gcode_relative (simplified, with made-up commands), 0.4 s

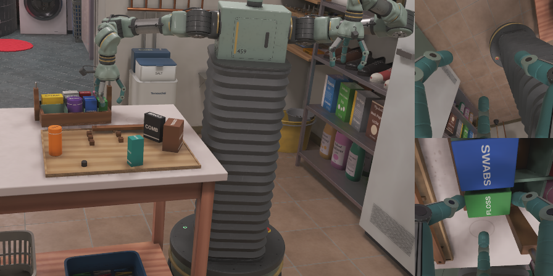R 188 -559 966, -4 -1 -100, -96 28 4, 71, tips 0 -36 146, 40 26 148, -40 23 146. L 368 286 1214, 0 0 -100, 34 -94 0, 92, tips 0 53 146, 47 -27 147, -46 -27 147. Base. Camera 2235 -373 1648, -92 10 -37, 7 99 8

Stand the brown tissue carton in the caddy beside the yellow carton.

T1 G91 G1 X41.0 Y39.4 Z28.4 A0.2 B-0.6 C0.5 S77.7
T1 M100 (thumb) 0.0 -8.3 0.1
T1 M100 (index) -1.4 -3.4 -1.0
T1 M100 (middle) 1.3 0.1 0.0
T2 G91 G1 X-0.4 Y-0.1 Z0.2 A0.0 B0.0 C0.0 S91.6
